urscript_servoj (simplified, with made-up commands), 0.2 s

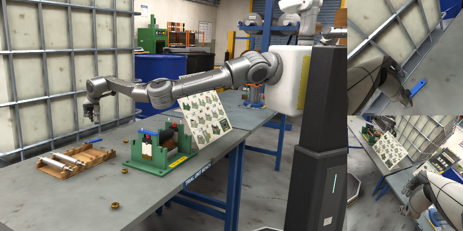R joints 81 123 -72 127 136 -58 -40, 408 -447 351, 0 0 -100, 57 82 0, 34, tips 14 26 134, 25 76 136, 7 76 136, -11 76 131. L joints 27 68 -8 55 73 -59 -13, 606 786 111, -1 -1 -100, -98 -17 1, 22, tips 15 -24 122, 17 -78 124, 7 -47 80, -11 -44 71. Torso joints 717. Base. Camera -851 1033 539, 87 -41 -26, -42 -91 2
right: servoj([1.4071, 2.1549, -1.2638, 2.2161, 2.3683, -1.0203, -0.6954])
right: rq_move(172)
right: set_thumb([0.014, 0.026, 0.134])
right: set_index([0.025, 0.076, 0.136])
right: set_middle([0.007, 0.076, 0.136])
right: set_ring([-0.011, 0.076, 0.131])
left: servoj([0.4726, 1.1794, -0.1409, 0.9595, 1.2659, -1.0240, -0.2288])
left: rq_move(200)
left: set_thumb([0.015, -0.024, 0.122])
left: set_index([0.017, -0.078, 0.124])
left: set_middle([0.007, -0.047, 0.080])
left: set_ring([-0.011, -0.044, 0.071])
set_torso([0.717])
set_base([0.000, 0.000, 0.0000])

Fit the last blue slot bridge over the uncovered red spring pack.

right: servoj([1.4075, 2.1568, -1.2647, 2.2164, 2.3705, -1.0205, -0.6977])
right: set_thumb([0.015, 0.026, 0.134])
left: servoj([0.4876, 1.1031, -0.1959, 0.9088, 1.0931, -0.9100, -0.0254])
left: set_index([0.017, -0.078, 0.123])
set_base([0.000, 0.000, -0.0001])
